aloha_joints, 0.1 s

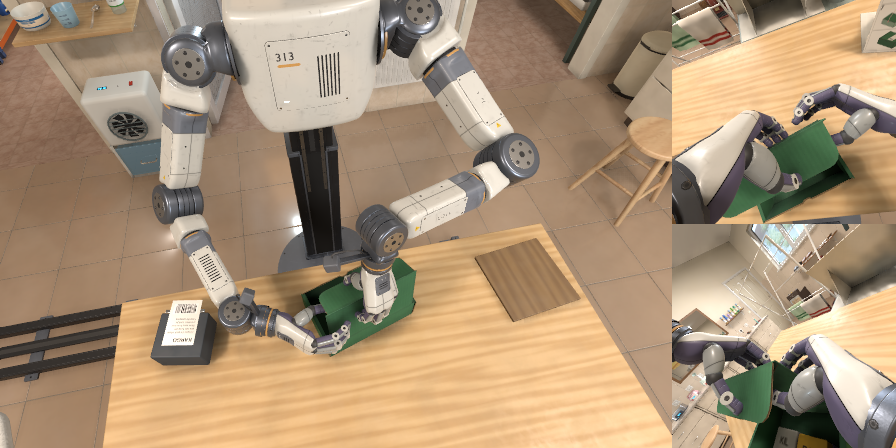R joints 17 25 -32 80 118 -45 -9, 517 -27 983, -27 95 -14, 96 27 0, 32, tips 15 19 124, 21 66 125, 9 68 124, -12 71 121, -26 69 110. L joints 58 26 -74 103 51 -86 91, 486 12 997, -36 -31 -88, -87 -22 44, 58, tips 15 -8 125, 21 -81 126, 4 -82 125, -13 -82 122, -28 -79 109. Torso joints 846. Base. Camera 804 -64 1762, -56 8 -82, 19 98 -4
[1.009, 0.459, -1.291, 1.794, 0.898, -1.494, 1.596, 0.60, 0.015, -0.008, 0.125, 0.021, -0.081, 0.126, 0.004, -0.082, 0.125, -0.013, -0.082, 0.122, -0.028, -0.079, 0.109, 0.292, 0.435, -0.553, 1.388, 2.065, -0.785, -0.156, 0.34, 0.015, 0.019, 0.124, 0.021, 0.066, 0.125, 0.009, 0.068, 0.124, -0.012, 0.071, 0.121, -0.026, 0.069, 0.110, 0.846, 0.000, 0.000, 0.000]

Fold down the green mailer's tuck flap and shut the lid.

[1.007, 0.459, -1.292, 1.790, 0.898, -1.493, 1.596, 0.45, 0.016, -0.013, 0.125, 0.021, -0.079, 0.125, 0.004, -0.080, 0.125, -0.013, -0.082, 0.122, -0.028, -0.079, 0.109, 0.285, 0.439, -0.541, 1.380, 2.074, -0.800, -0.170, 0.60, 0.015, 0.004, 0.123, 0.021, 0.079, 0.126, 0.007, 0.077, 0.125, -0.012, 0.080, 0.122, -0.027, 0.082, 0.109, 0.846, 0.000, 0.000, 0.000]
